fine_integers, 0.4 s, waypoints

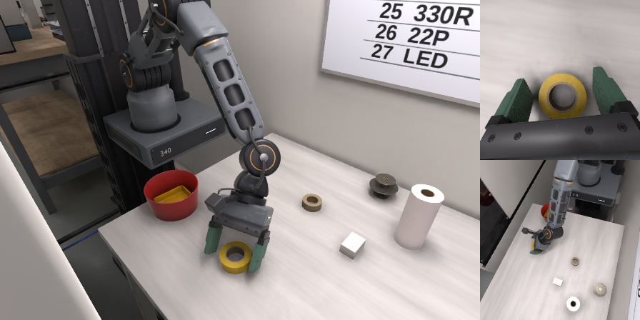R 586 -161 28, 21 -61 -77, -94 -34 1, 81. Camera 861 -391 483, -60 57 -56, 70 71 -3
58638,-16063,2803,21486,-15111,7763,8142

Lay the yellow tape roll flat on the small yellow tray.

58623,-16053,2527,21494,-15106,7765,5742
